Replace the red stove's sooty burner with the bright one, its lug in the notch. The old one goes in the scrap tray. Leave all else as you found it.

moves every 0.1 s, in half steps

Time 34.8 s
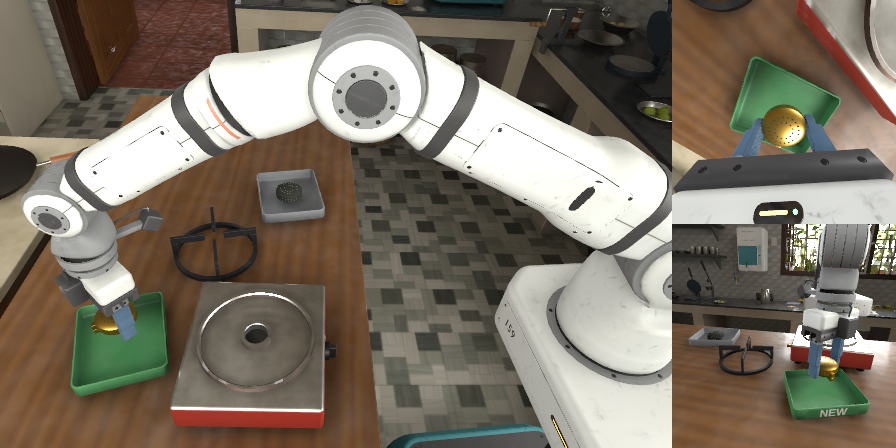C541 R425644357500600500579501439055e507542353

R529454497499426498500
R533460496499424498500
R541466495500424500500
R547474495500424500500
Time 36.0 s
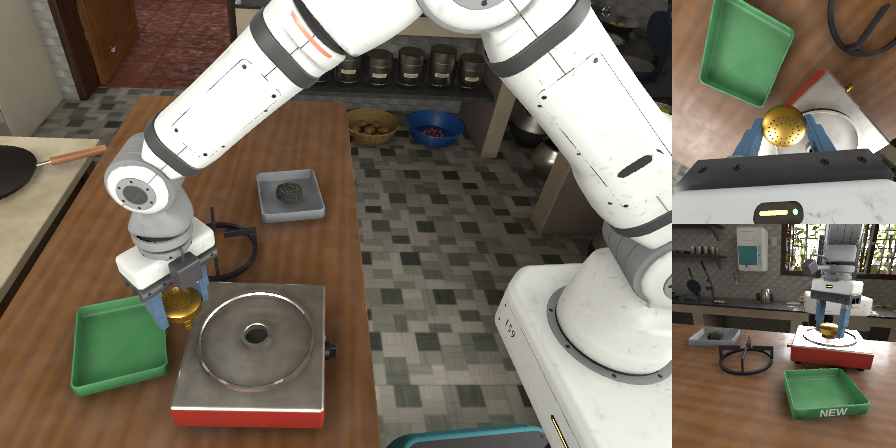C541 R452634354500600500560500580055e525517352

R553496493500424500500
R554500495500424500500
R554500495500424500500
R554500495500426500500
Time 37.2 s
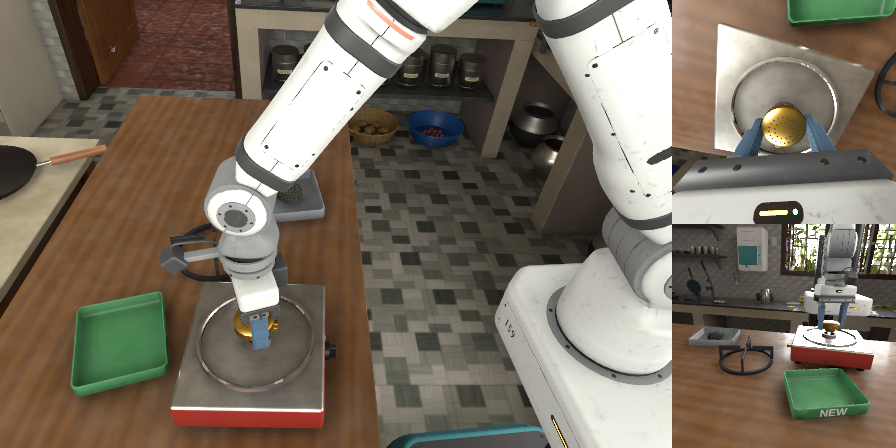C541 R476638352500600499466501594055e535507351

hold
R500502500
R503506501500498500500
R504508500
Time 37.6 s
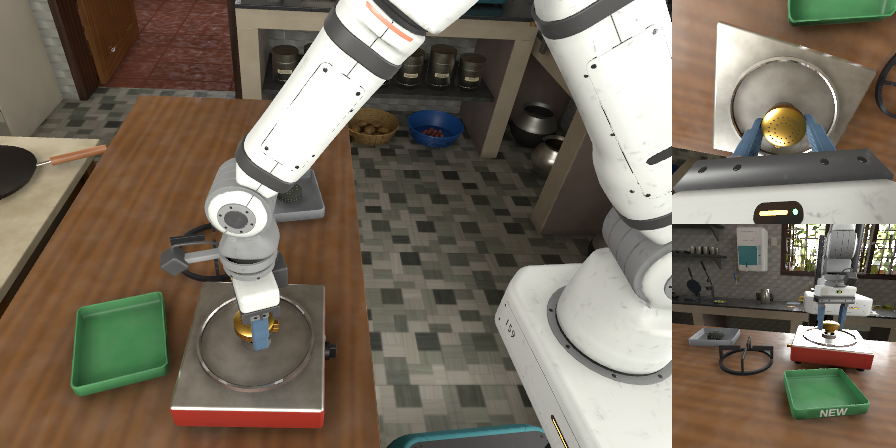C541 R476639352500600499465501594055e535507351

R502508499
R502508499
R500510500
R500510500
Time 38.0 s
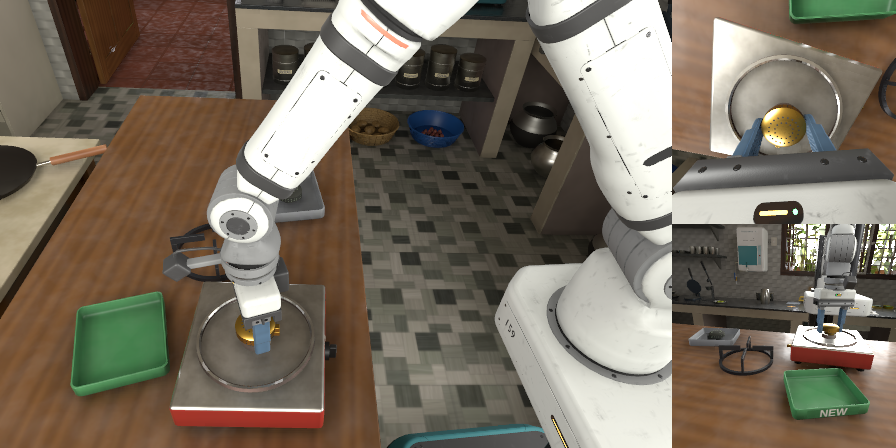C541 R477641352500600499465501594055e534508351

R500508500
R502508499
R502508499
R500506500
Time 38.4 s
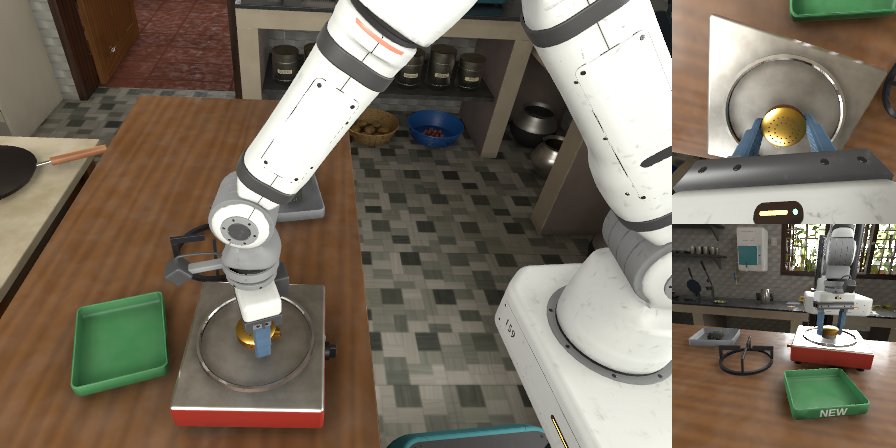C541 R477643352500600499465501594055e532509351

hold
R500502500
hold
hold
R500498500
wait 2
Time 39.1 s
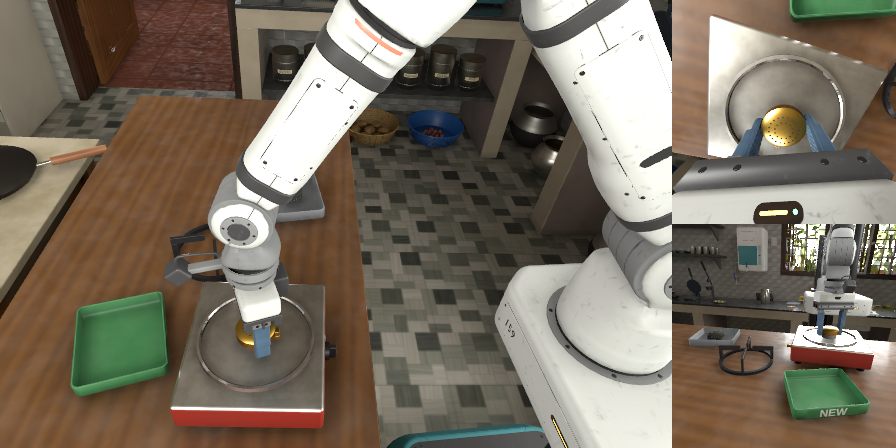C541 R477643352500600499465501594055e532509351

hold
R500500500500500500521
hold
hold
hold
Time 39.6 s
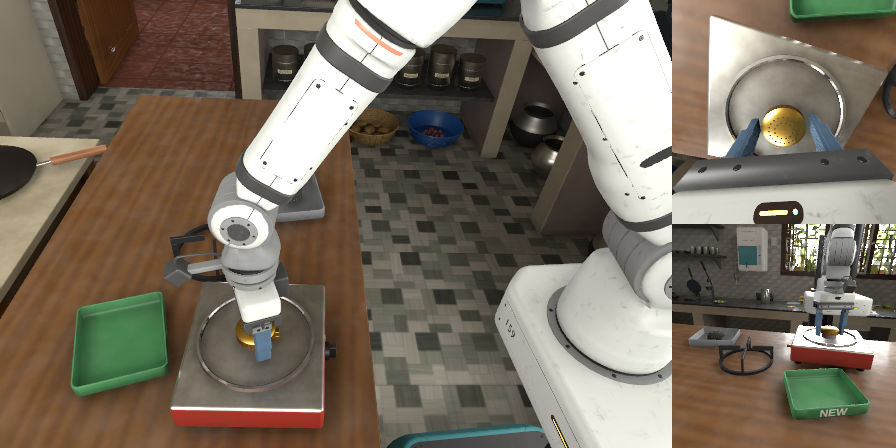C541 R477643352500600499465501594071e532509351

hold
hold
R500492500
R501474502
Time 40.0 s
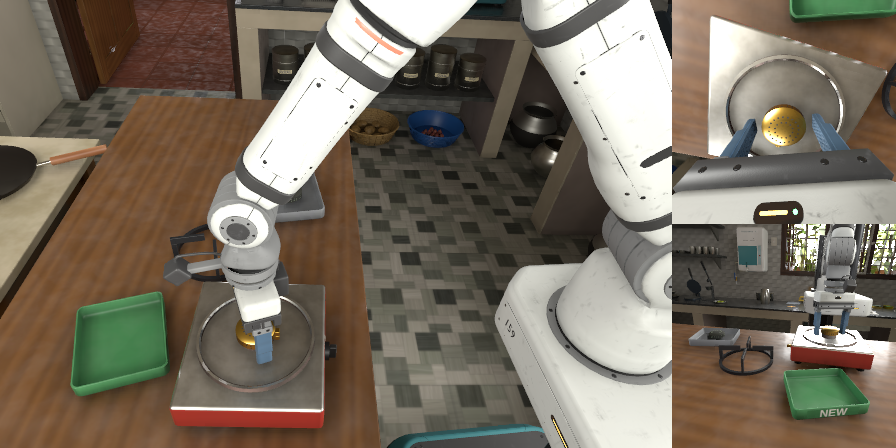C541 R477642352500600499465501594076e532509351

R494456513
R476446539500502500500
R457452568500504500500
R444470588500506500500
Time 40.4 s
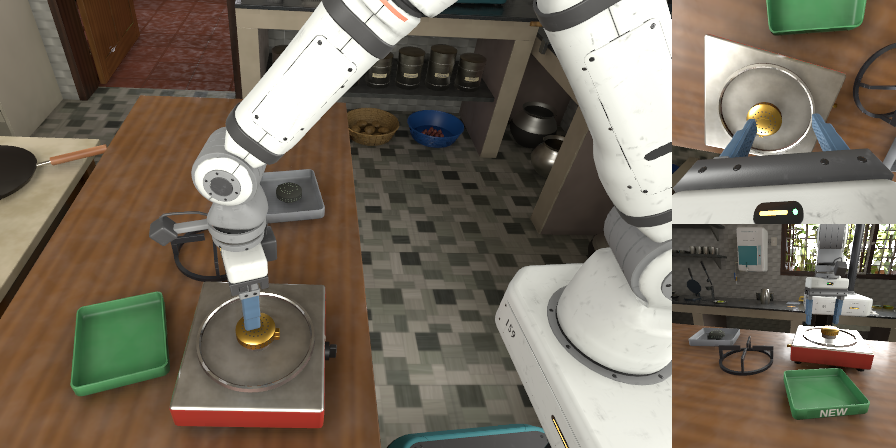C541 R471632361500600499466501594076e536507354

R439488598500506500500
R438498601502506499500
R436500601502506499500
R436500601503506501500
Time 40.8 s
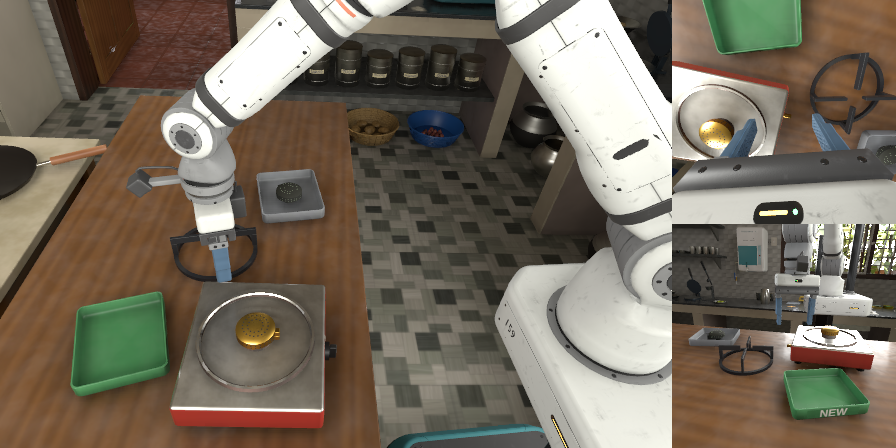C541 R458631381501600499470501595076e529514364

R436502601501506502500
R438504601501506502500
R440512596500506500500
R445526587502506499500
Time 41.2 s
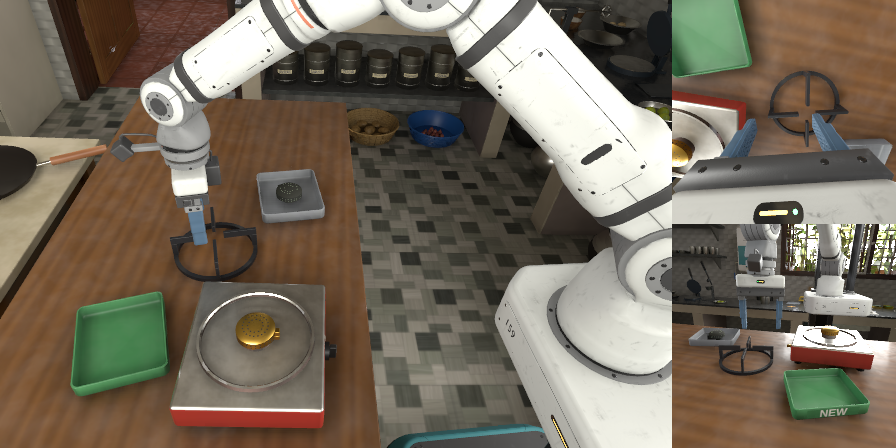C541 R445633400500600499474501597076e522525374

R456540570
R471544543
R487536518501502502500
R498520505
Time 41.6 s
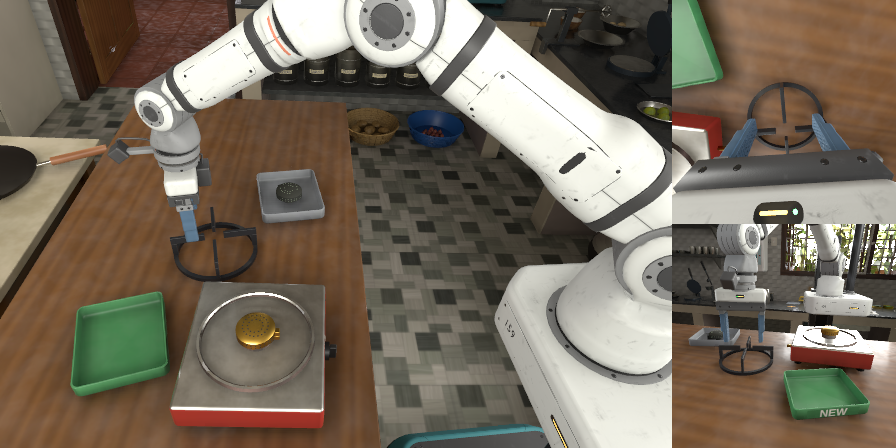C541 R440641408500600500476501597076e516536380

hold
hold
hold
R501512497500500500460
R501526497500500500460
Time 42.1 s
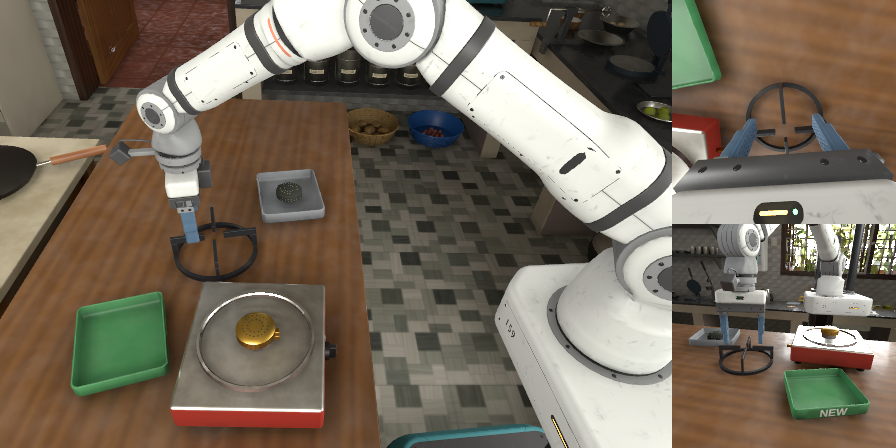C541 R440642408500600500476500597075e516537380

R501538497500500500460
R502538499500500500460
R502532499500500500467
R500524500
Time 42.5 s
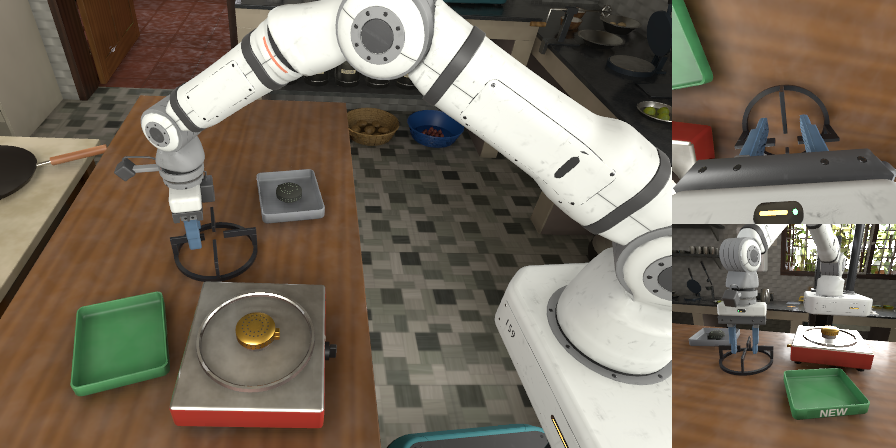C541 R441649408500600500476500597039e514541381

R500512500
hold
hold
hold
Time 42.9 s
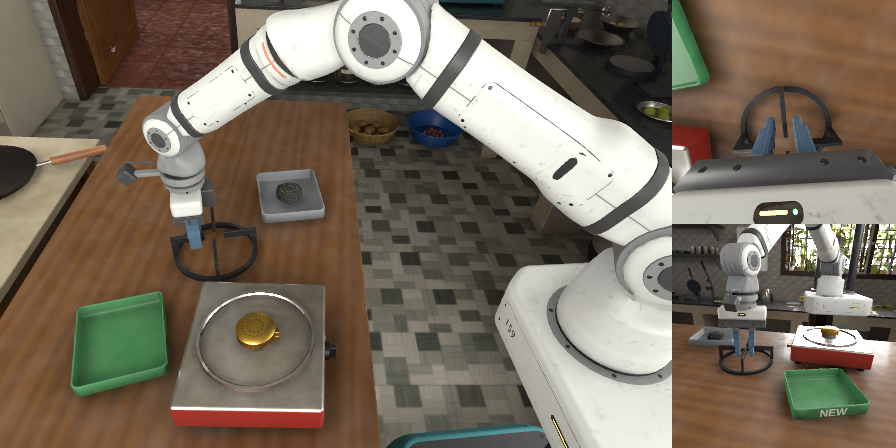C541 R440651408500600500476500597024e513541381

hold
R500498500500500500476
hold
hold
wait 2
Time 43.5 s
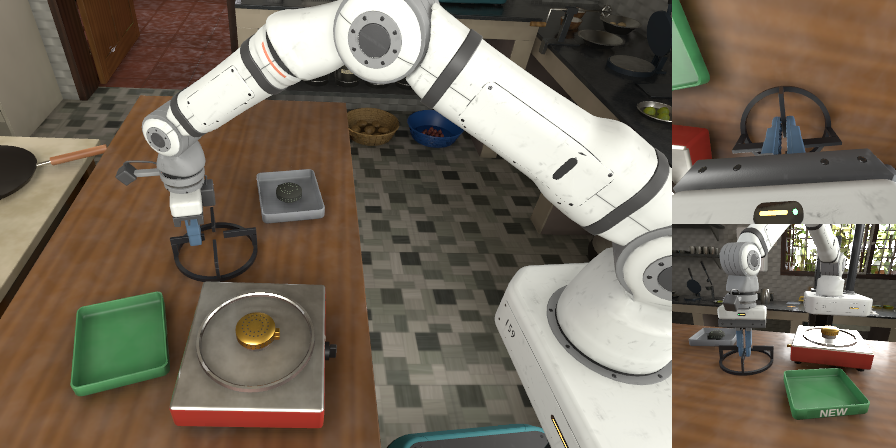C541 R440651408500600500476500597006e513541381

hold
R500492500
R500476500
R500448500
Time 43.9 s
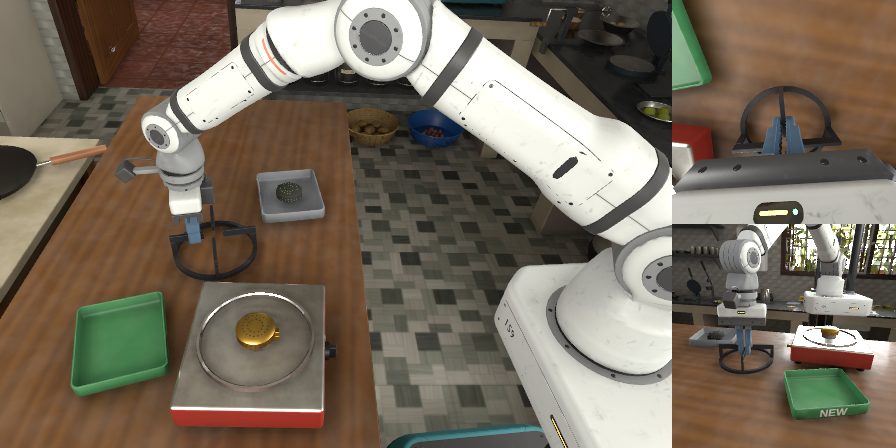C541 R440648408500600500476500597006e514540381

R503420497500498500500
R508400488502492499500
R513394473502484499500
R521406454500480500500
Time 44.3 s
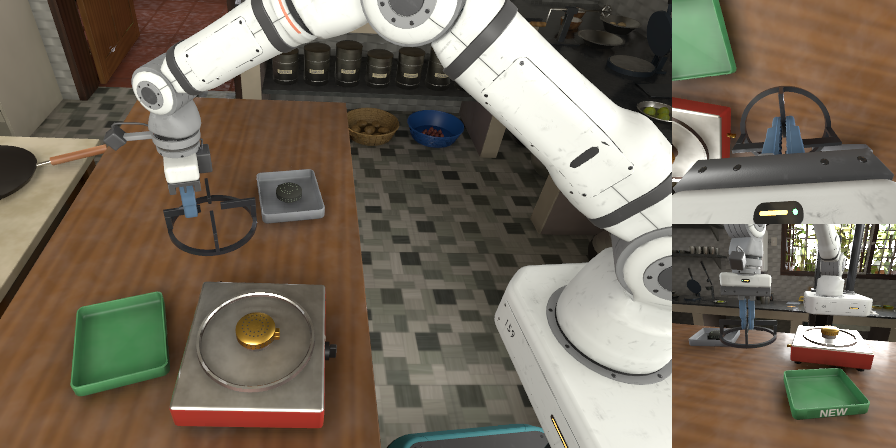C541 R442629404500600500469500595006e519530378

R533430430499478498500
R542458413499476498500
R547480403499476498500
R550494400499476498500
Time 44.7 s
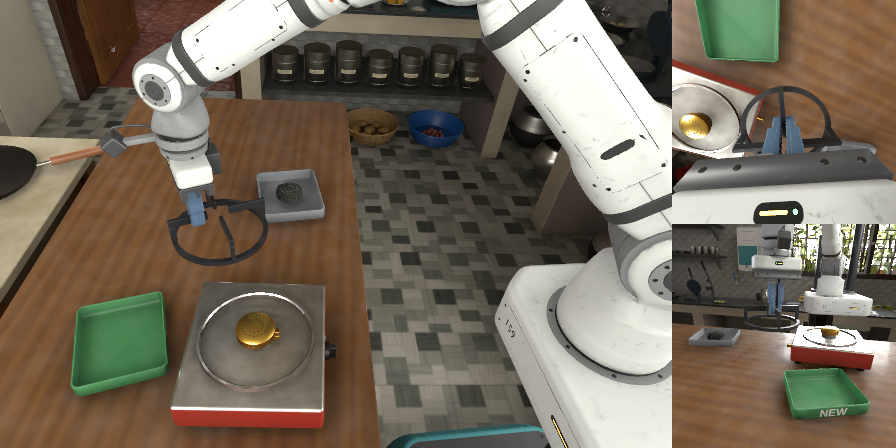C541 R451622387500600500454500589006e527517369

R551498397500476500500
R549496398500476500500
R549496398499476498500
R549498398499476498500
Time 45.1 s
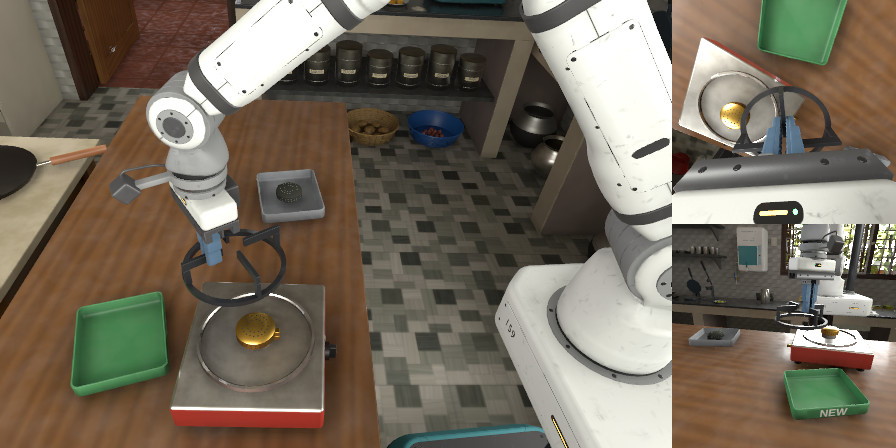C541 R461622367500600500440500580006e534509359

R549502398499476498500
R546510403500480500500
R540526414500484500500
R530538439499490498500
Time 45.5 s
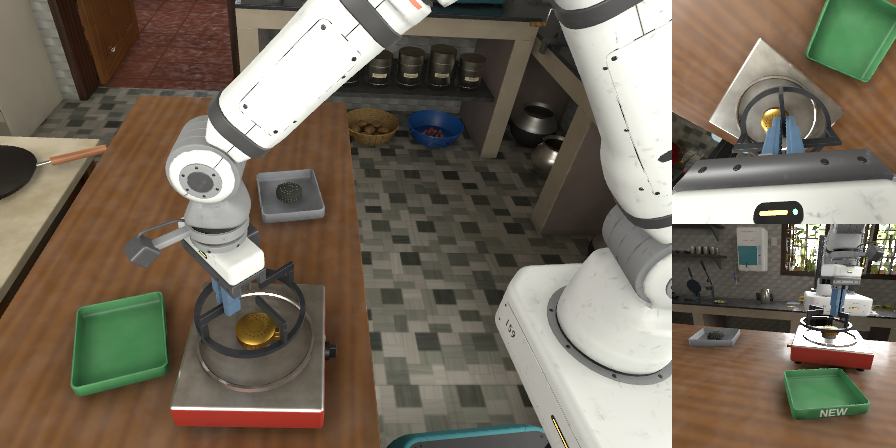C541 R469626348499600500430500571006e538505350

R516540468
R505528492
R502514499
hold
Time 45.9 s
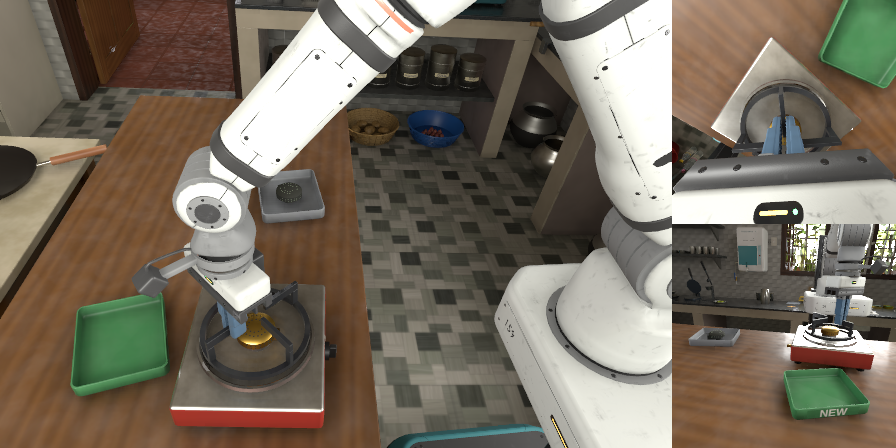C541 R471632346500600499429501571006e536506348

hold
R500496500502500499500
hold
hold
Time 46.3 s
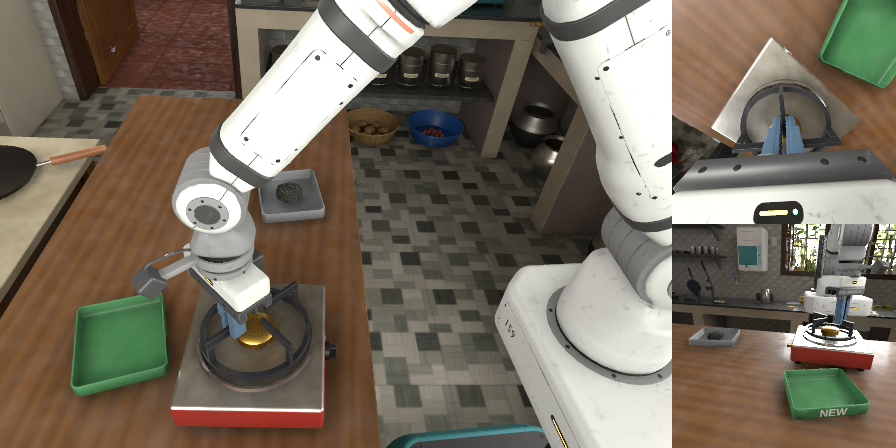C541 R471631346500600500429500571006e536506348

hold
R500502500
R500506500500498500500
R499508498
R502508499
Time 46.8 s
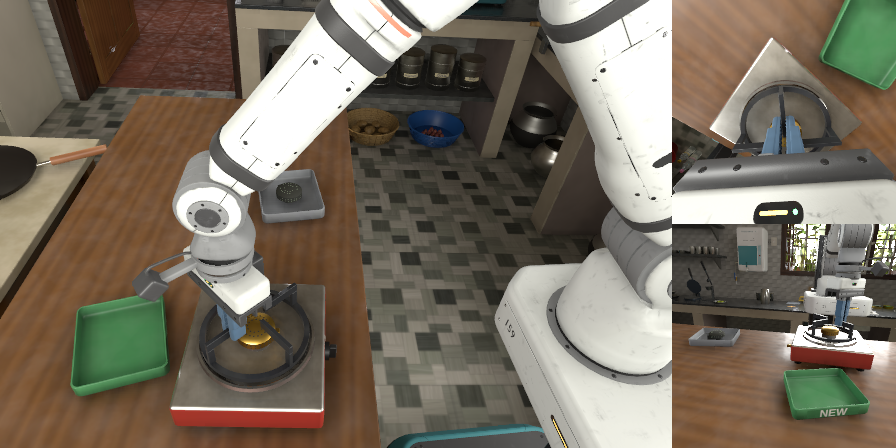C541 R470633346500600500429500570006e535507348

R502508499
R502508499
R500508500
R500506500
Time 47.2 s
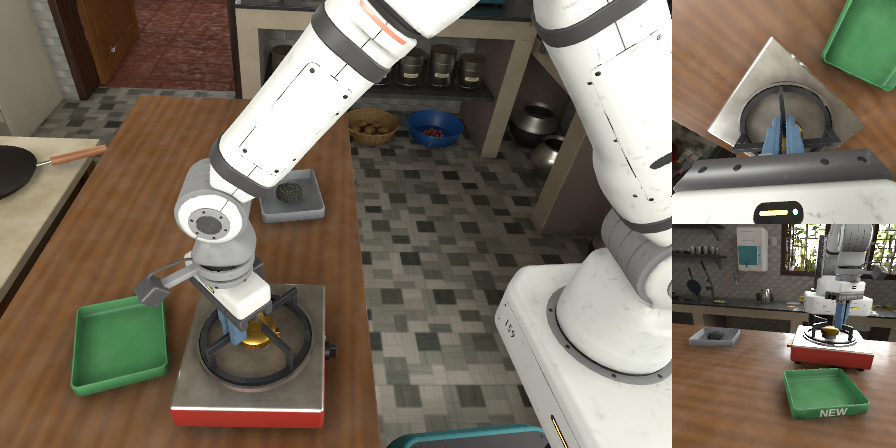C541 R471635345500600500429500570006e534508347

hold
R500500500
hold
hold
R500500500500500500540
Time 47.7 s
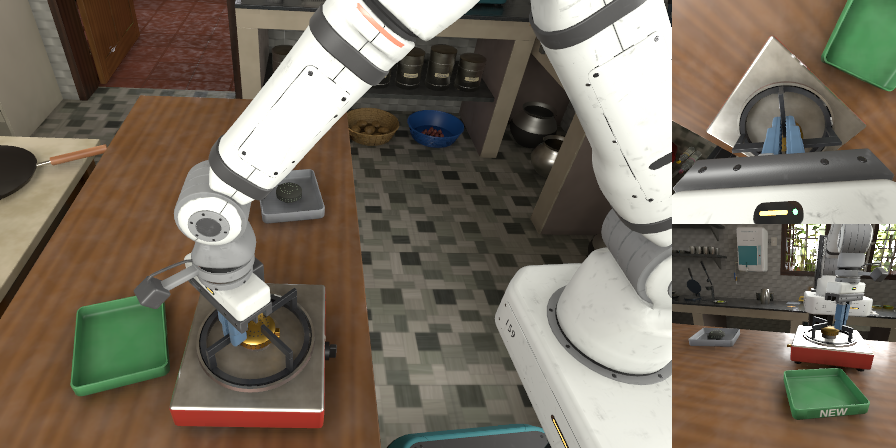C541 R471635345500600500429500570006e533508347

R500500500500500500540
R500498500500500500540
R503494501500500500540
R503482501500500500540
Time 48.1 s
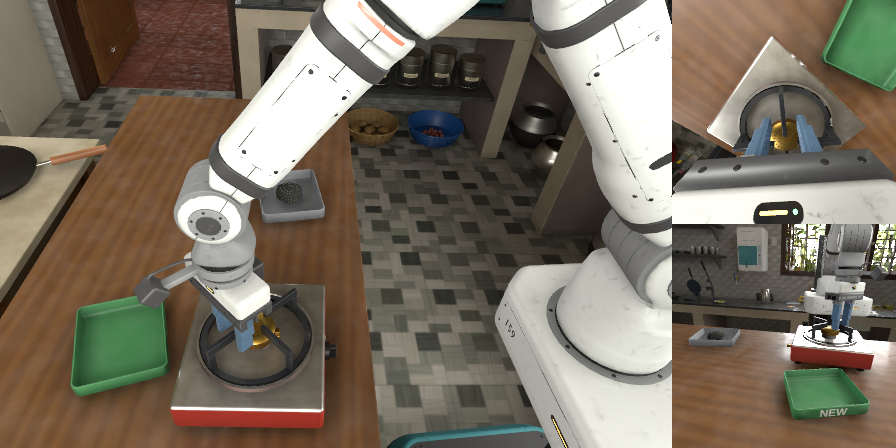C541 R471635346500600500429500570039e534508347

R503466501500500500540
R509444501500500500540
R522428500500500500540
R536426499500500500540
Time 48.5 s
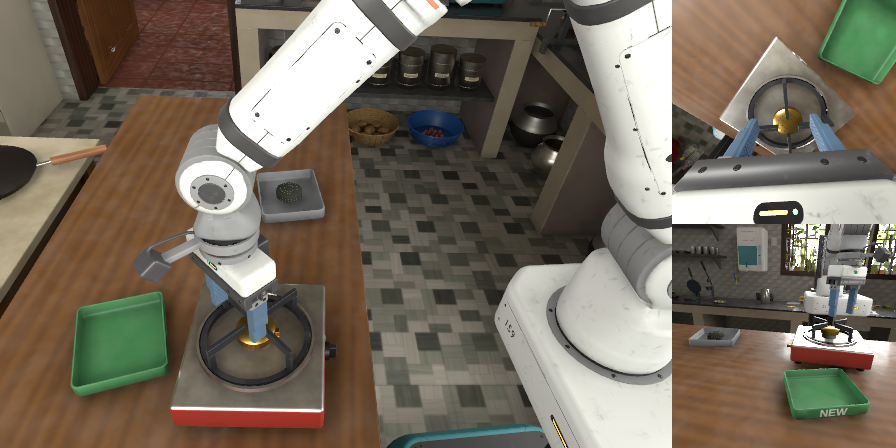C541 R473623346500600500429500570075e541503348

R545436500500500500540
R539454500
R529470502
R515486501
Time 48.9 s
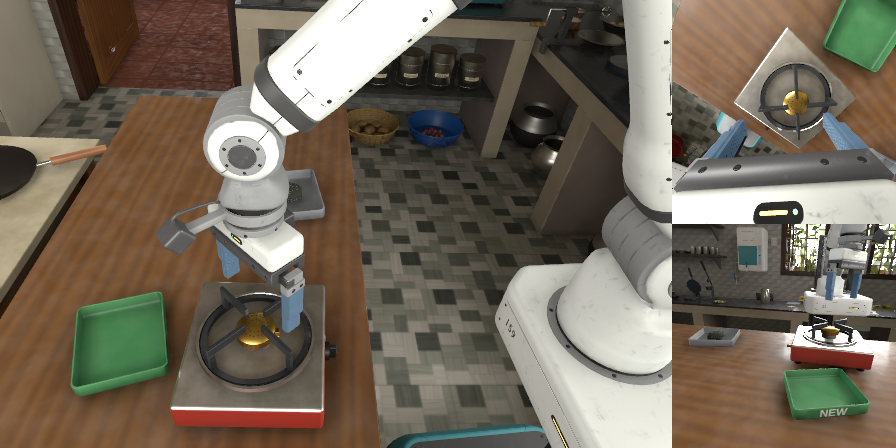C541 R480614346500600500429500570110e551497348

R506496500
hold
hold
hold
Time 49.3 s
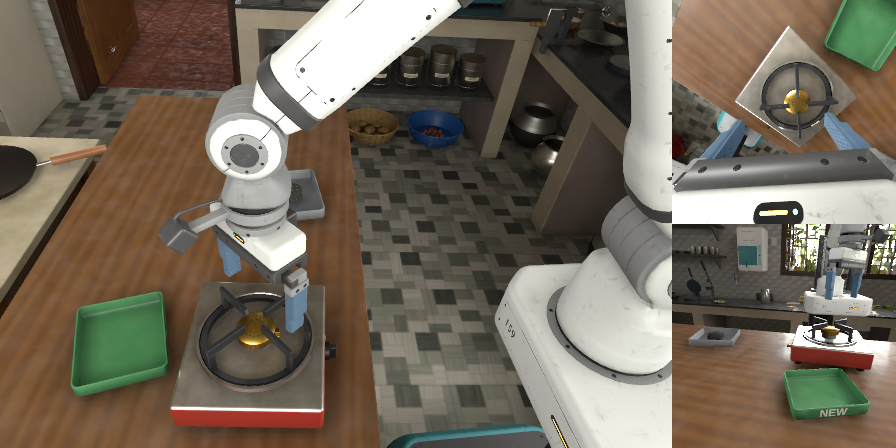C541 R481614346500600500429500570110e552496348

hold
hold
hold
hold
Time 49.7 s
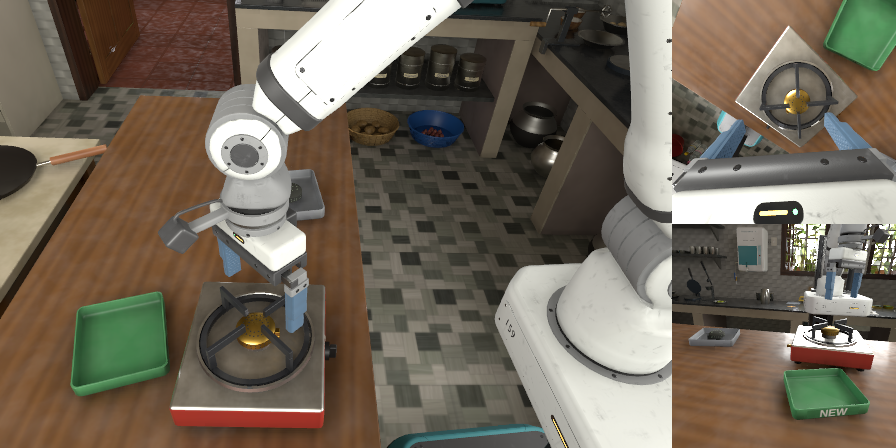C541 R481614346500600500429500570110e552496348

hold
hold
hold
hold
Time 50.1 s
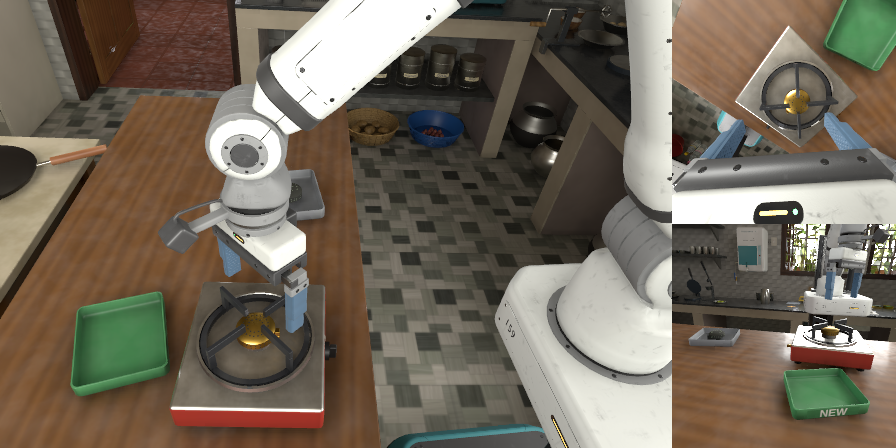C541 R481614346500600500429500570110e552496348

done
